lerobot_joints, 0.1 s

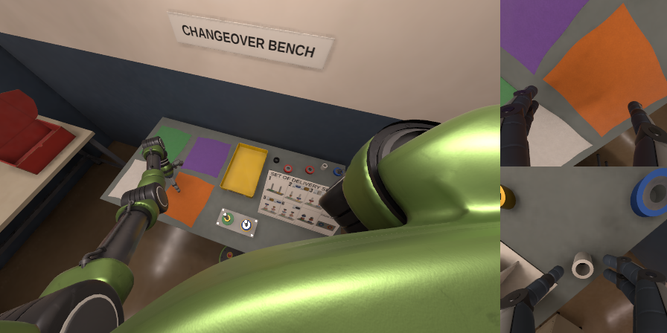R joints 74 25 46 5 -111 6, 211 -640 44, 0 0 -100, 17 -99 0, 57, tips 0 -38 145, 12 36 147, -12 36 147. L joints 0 39 37 0 -116 0, 599 220 124, 0 0 -100, -100 0 0, 126, tips 0 75 145, 12 -74 147, -12 -74 147. Torso joints 845. Base. Head -22 62. Camera 94 -27 981, 43 -17 -88, -37 -93 0
{"right_j1.pos": 74.0, "right_j2.pos": 25.3, "right_j3.pos": 46.0, "right_j4.pos": 4.6, "right_j5.pos": -110.8, "right_j6.pos": 6.2, "right_grip.pos": 45, "right_thumb_x.pos": 0.0, "right_thumb_y.pos": -37.7, "right_thumb_z.pos": 145.1, "right_index_x.pos": 11.5, "right_index_y.pos": 36.0, "right_index_z.pos": 146.6, "right_middle_x.pos": -11.5, "right_middle_y.pos": 36.1, "right_middle_z.pos": 146.6, "left_j1.pos": 0.0, "left_j2.pos": 39.1, "left_j3.pos": 36.5, "left_j4.pos": 0.0, "left_j5.pos": -115.6, "left_j6.pos": 0.0, "left_grip.pos": 100, "left_thumb_x.pos": 0.0, "left_thumb_y.pos": 75.2, "left_thumb_z.pos": 145.4, "left_index_x.pos": 11.5, "left_index_y.pos": -74.1, "left_index_z.pos": 146.5, "left_middle_x.pos": -11.5, "left_middle_y.pos": -74.1, "left_middle_z.pos": 146.5, "t1.pos": 844.7, "forward.pos": 0.0, "left.pos": 0.0, "turn_left.pos": 0.0, "pan.pos": -21.9, "tilt.pos": 62.0}

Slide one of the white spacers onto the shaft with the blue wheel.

{"right_j1.pos": 74.0, "right_j2.pos": 25.9, "right_j3.pos": 43.1, "right_j4.pos": 4.5, "right_j5.pos": -108.6, "right_j6.pos": 6.0, "right_grip.pos": 45, "right_thumb_x.pos": 0.0, "right_thumb_y.pos": -37.9, "right_thumb_z.pos": 145.2, "right_index_x.pos": 11.5, "right_index_y.pos": 36.2, "right_index_z.pos": 146.6, "right_middle_x.pos": -11.5, "right_middle_y.pos": 36.3, "right_middle_z.pos": 146.6, "left_j1.pos": 0.0, "left_j2.pos": 39.1, "left_j3.pos": 36.5, "left_j4.pos": 0.0, "left_j5.pos": -115.6, "left_j6.pos": 0.0, "left_grip.pos": 100, "left_thumb_x.pos": 0.0, "left_thumb_y.pos": 75.2, "left_thumb_z.pos": 145.4, "left_index_x.pos": 11.5, "left_index_y.pos": -74.1, "left_index_z.pos": 146.5, "left_middle_x.pos": -11.5, "left_middle_y.pos": -74.1, "left_middle_z.pos": 146.5, "t1.pos": 844.7, "forward.pos": -0.1, "left.pos": 0.1, "turn_left.pos": 0.0, "pan.pos": -21.9, "tilt.pos": 62.0}
